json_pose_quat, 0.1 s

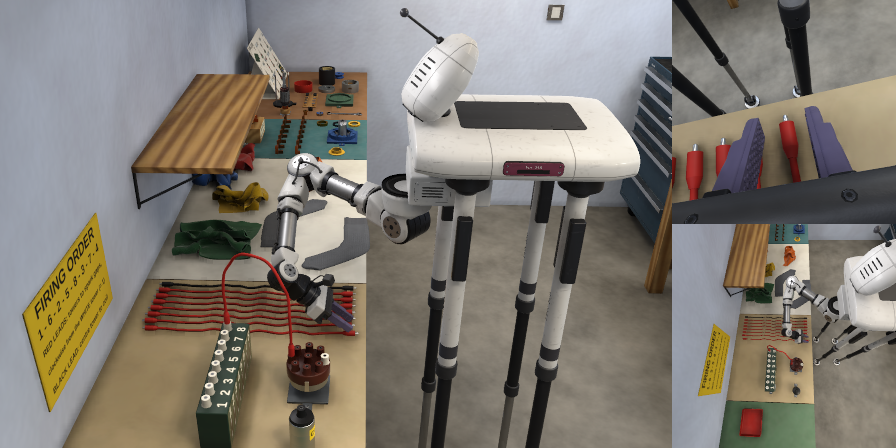R 387 113 45, -77 2 -64, 1 100 1, 36. Base. Camera 344 1630 1202, 4 -87 -49, -100 -5 0
{"arm": {"position": [0.387, 0.113, 0.045], "rotation": [0.424, -0.003, -0.905, -0.007], "gripper": 0.036}, "base": [0.000, 0.000, 0.000]}

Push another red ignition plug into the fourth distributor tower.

{"arm": {"position": [0.387, 0.112, 0.023], "rotation": [0.428, 0.004, -0.904, -0.002], "gripper": 0.033}}
